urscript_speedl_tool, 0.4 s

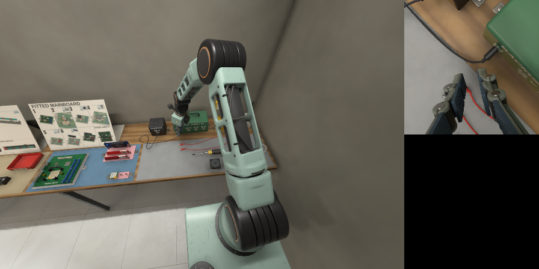R -146 656 566, -18 98 8, 40 0 92, 21. Camera 751, 0 77 64, 100 0 0

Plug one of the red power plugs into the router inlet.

speedl(in_tool([-0.035, -0.041, 0.011, 0.23, 0.02, -1.12]), a=5)
rq_move(217)
